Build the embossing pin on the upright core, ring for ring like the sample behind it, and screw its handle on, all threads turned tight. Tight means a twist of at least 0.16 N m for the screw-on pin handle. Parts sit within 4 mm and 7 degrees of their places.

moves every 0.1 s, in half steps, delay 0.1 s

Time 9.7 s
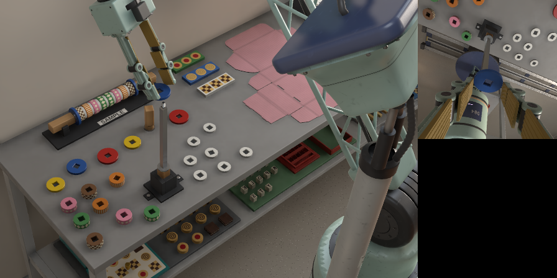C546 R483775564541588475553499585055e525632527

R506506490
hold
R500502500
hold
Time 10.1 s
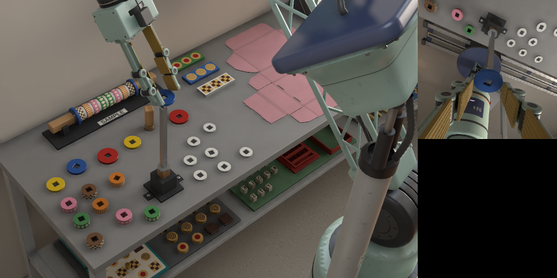C546 R485776561543586473552500585055e525632526

hold
hold
R500508500
R499518498500502500500
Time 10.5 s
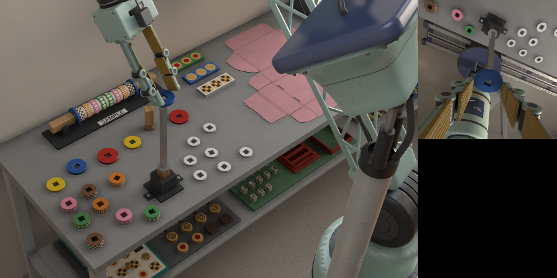C546 R485776561543586473552500585055e525632526

R499526498
R500528500
R500532500501500502500
R500538500
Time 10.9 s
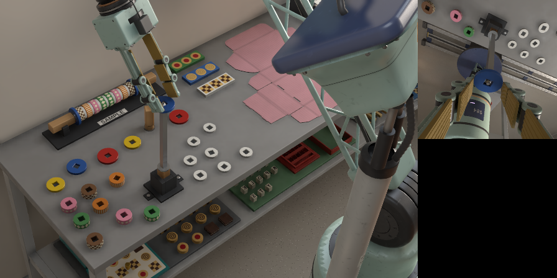C546 R485782560543586473553500585055e522634528

R500554500
R498570501
R500580500
R500582500
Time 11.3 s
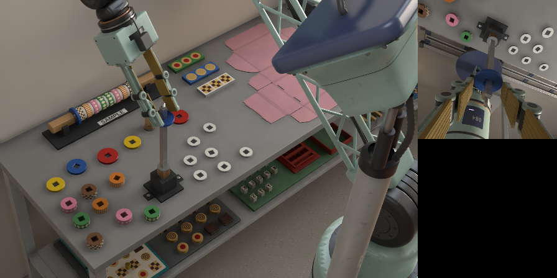C546 R485795560543586472553501585055e518639532

R500582500
R500582500
R500582500
R500580500
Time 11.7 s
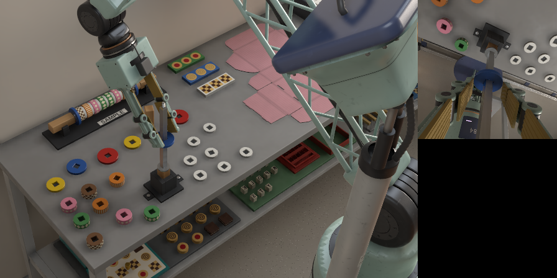C546 R485814560543586472553501585055e510649538

R500574500
R500566500
R498552501
R498538501
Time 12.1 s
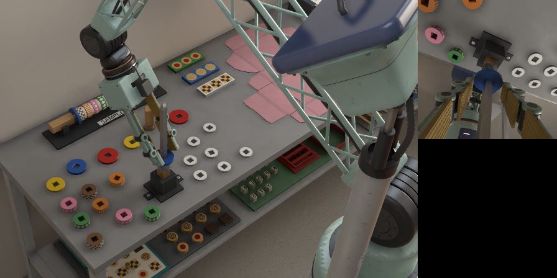C546 R485830560543586473553500585055e503659543

R500526500
R500518500
R500510500
R500506500500500500513
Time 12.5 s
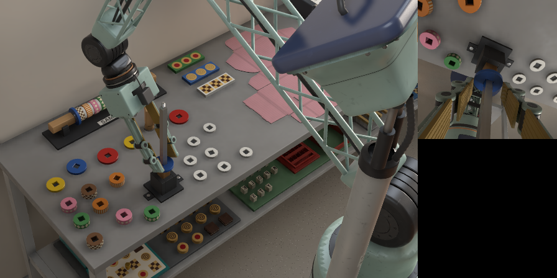C546 R485835560542587473553500585055e500663545

R500504500
hold
hold
R500500500
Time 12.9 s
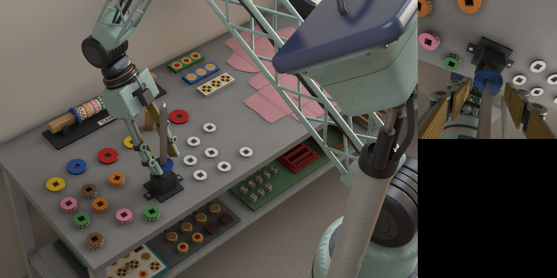C546 R485836560542586473553500585068e500663545

hold
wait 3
R490500506
R476502514
R452506521
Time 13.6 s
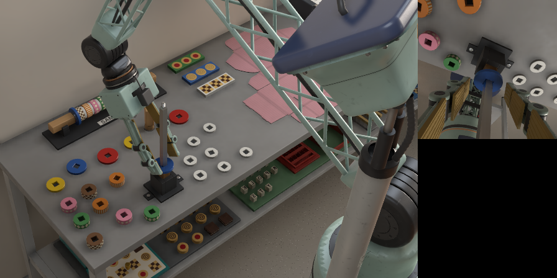C546 R484836561542587473553500585068e500664545

R429510521
R410516513503500501500
R401524500504502502486
R399530485503502505500
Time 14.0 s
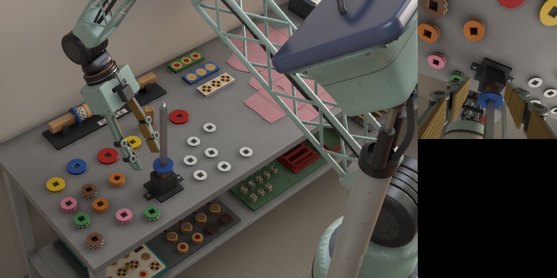C546 R470838565543586473553500585068e493672545

R402534474504502507500
R408534466505504509500
R414534464503504510500
R430530467502504508500
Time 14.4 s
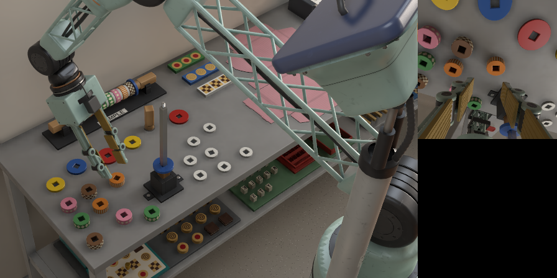C546 R448845560540588475554499584054e482682540

R444524472
R462516478501502506500
R477510488
R491502496
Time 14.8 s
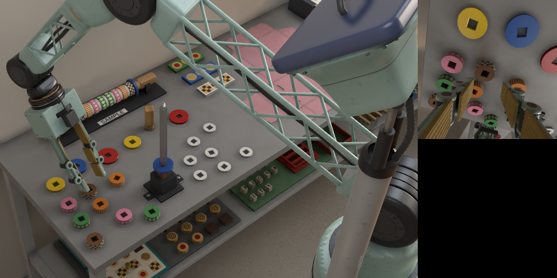C546 R436850554538589476556499583054e475689536

hold
hold
R500500500
R500502500
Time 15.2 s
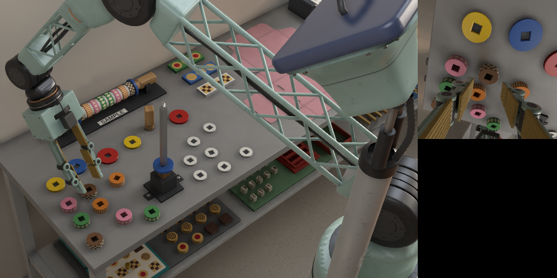C546 R435850554537590475556500583054e475689536

R500508500
R500518500
R499524498
R502526499
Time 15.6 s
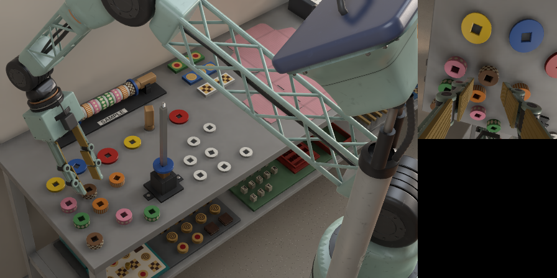C546 R435852553536590475556500583054e475690536

R502524499
R500518500
R498510501
R500506500501500502481
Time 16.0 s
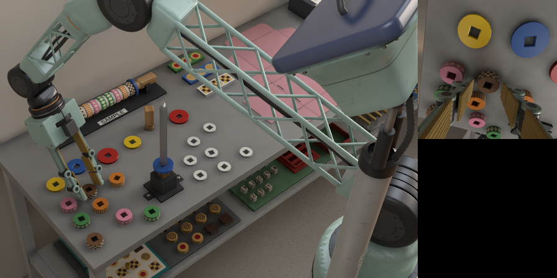C546 R435857553537590475556500583054e473693537

R500504500
R500502500
hold
hold
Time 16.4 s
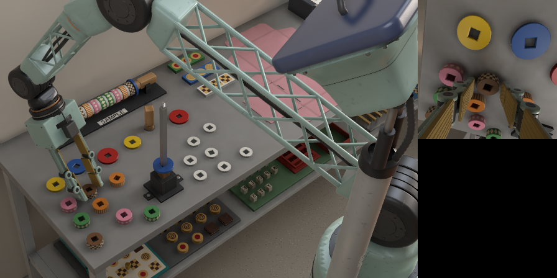C546 R435858553536590476556500583045e473694537

hold
hold
R500500500500500500493
R500500500500500500504
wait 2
R500488500
R500470500
R502442499
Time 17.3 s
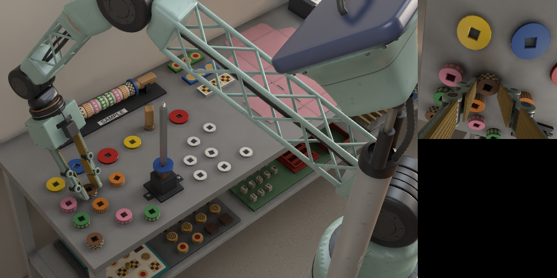C546 R435858553536590476556500583041e474693537

R503420501
R510402501
R515394503498500497500
R522394506
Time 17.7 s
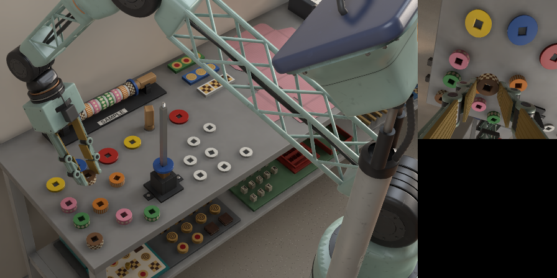C546 R436841553535591476556500583041e479680534

R527396507
R535398508
R539398507
R546400508
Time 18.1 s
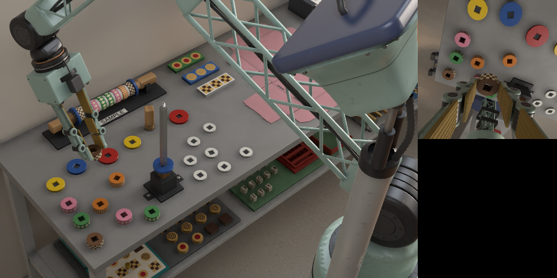C546 R441818555535591476556500583041e490664531

R550402510
R557408511
R563412512
R569418511
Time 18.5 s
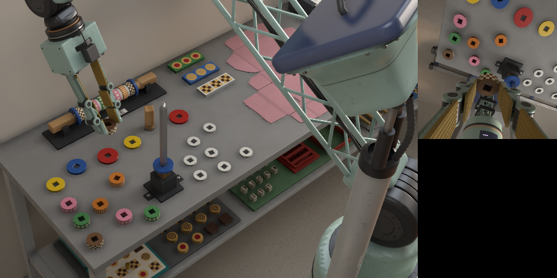C546 R452797557535591476556501583041e504649528

R574424512
R583434512
R588448511
R579470509
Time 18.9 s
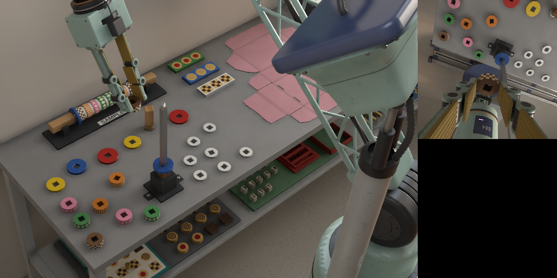C546 R469780559535591476556501583041e519635525

R566488506
R546500503500498496500
R529502502
R513504502
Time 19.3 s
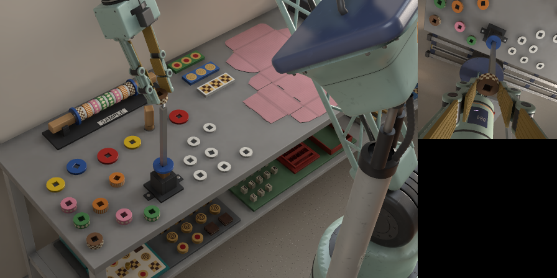C546 R483776561535590475556501583041e529629524

hold
hold
hold
R500510500
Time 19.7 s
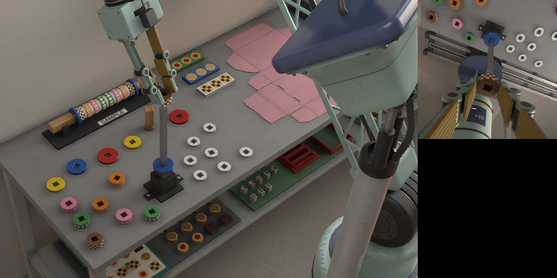C546 R485776561536590476556500583041e529629524

R500518500
R500526500
R499528498500502500500
R498530501
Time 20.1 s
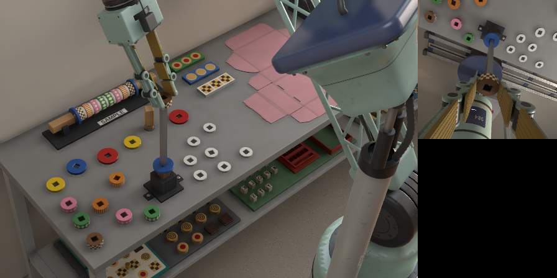C546 R485780561537590475556500583041e527630525

R498532501
R500548500
R500564500
R500576500
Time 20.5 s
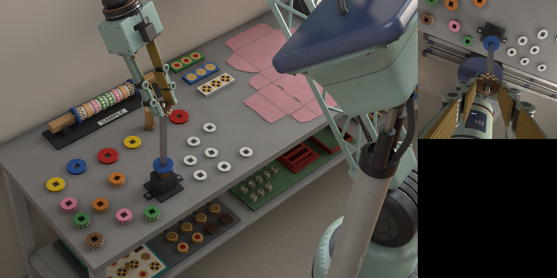C546 R485788561537590475556500583041e524634528

R500580500
R500582500
R500582500
R500582500
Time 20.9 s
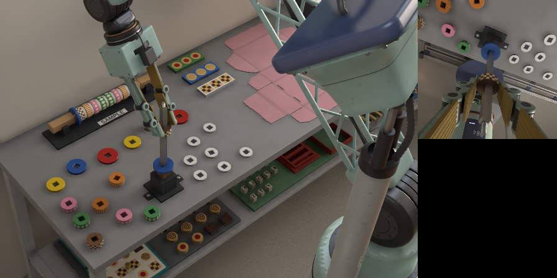C546 R485806561537589474556500583041e516642534

R498580501
R498574501
R500564500
R500548500
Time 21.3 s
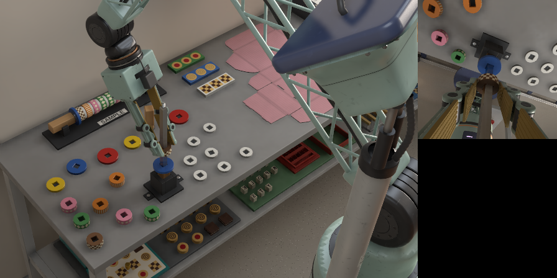C546 R485824561537589475556500583041e508652540

R500536500
R500524500
R500518500
R500512500
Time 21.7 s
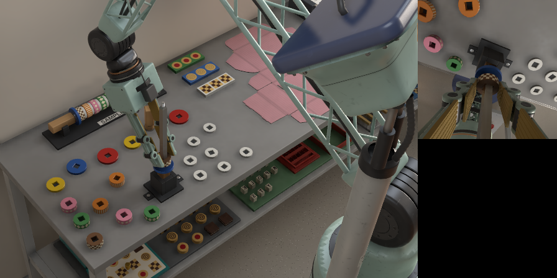C546 R485832561536590475556500583041e505657543

R500508500500500500513
R500504500
hold
hold
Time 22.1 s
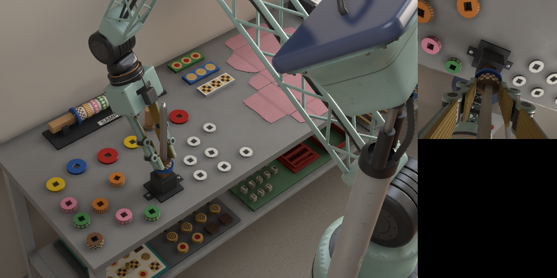C546 R485834561536590475556500583041e504658543

hold
hold
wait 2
R492496507
R484490516
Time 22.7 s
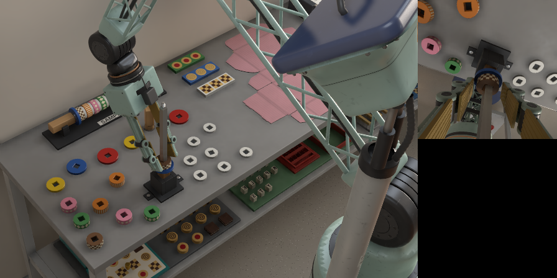C546 R485834561536590475556500583054e504658543

R477484536
R475482556
R494498573
R519518579500500500496
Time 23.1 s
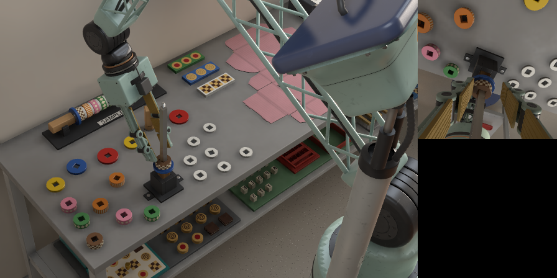C546 R480831568536590475556500583054e504660546

R546540571
R562550552
R569556531
R567554516
